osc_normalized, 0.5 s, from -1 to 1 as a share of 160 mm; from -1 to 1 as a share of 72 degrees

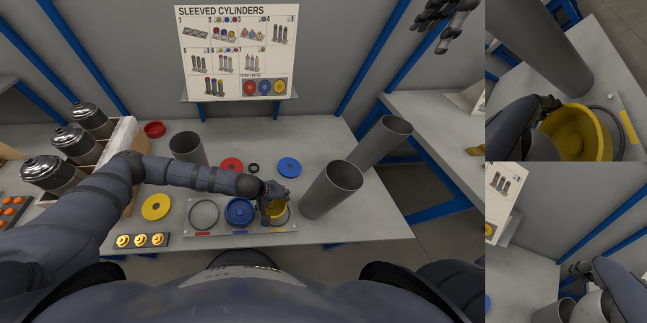R 500 -360 1289, 0 0 -100, 97 -26 0, 96, tips 15 -12 123, 21 106 124, 4 106 125, -13 107 122, -28 104 102. L 347 -112 797, 0 0 -100, -33 94 0, 96, tips 15 18 120, 21 -110 121, 4 -108 125, -12 -104 122, -28 -103 103. Base. Head 0 55. Camera 122 0 1402, 57 0 -82, 0 -100 0

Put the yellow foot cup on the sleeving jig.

[0.000, 0.000, 0.000, 0.000, 0.000, 0.000, -1.00, 0.000, 0.000, 0.000, 0.000, 0.000, 0.000, 0.000, 0.000, 0.000, 0.000, 0.000, 0.000, 0.000, 0.000, 0.000, -0.029, -0.152, -0.186, -0.005, 0.004, 0.005, -1.00, 0.000, 0.000, 0.000, 0.000, 0.000, 0.000, 0.000, 0.000, 0.000, 0.000, 0.000, 0.000, 0.000, 0.000, 0.000, 0.000, 0.000, 0.000, 0.000, 0.000]
